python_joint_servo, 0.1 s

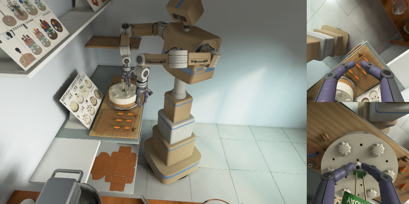R joints 91 30 -117 102 -64 -5 72, 364 -242 996, 0 0 -100, 3 100 0, 13, tips 0 -16 146, 0 14 146. L joints 108 16 -114 85 -72 18 0, 435 184 1121, 0 0 -100, 94 35 0, 12, tips 0 15 146, 0 -14 147. Torso joints 685. Base. Camera 835 1043 1893, -38 -68 -62, -88 47 3
right.servo_j([1.595, 0.528, -2.041, 1.789, -1.116, -0.081, 1.264])
right.gripper.move(0.013)
right.move_thumb(0.000, -0.016, 0.146)
right.move_index(0.000, 0.014, 0.146)
left.servo_j([1.880, 0.273, -1.996, 1.488, -1.258, 0.318, -0.007])
left.gripper.move(0.012)
left.move_thumb(0.000, 0.015, 0.146)
left.move_index(0.000, -0.014, 0.147)
torso.move(0.685)
base.move(0.000, 0.000, 0.000)

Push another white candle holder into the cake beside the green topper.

right.servo_j([1.595, 0.532, -2.042, 1.785, -1.114, -0.080, 1.257])
right.gripper.move(0.009)
right.move_thumb(0.000, -0.013, 0.146)
right.move_index(0.000, 0.011, 0.146)
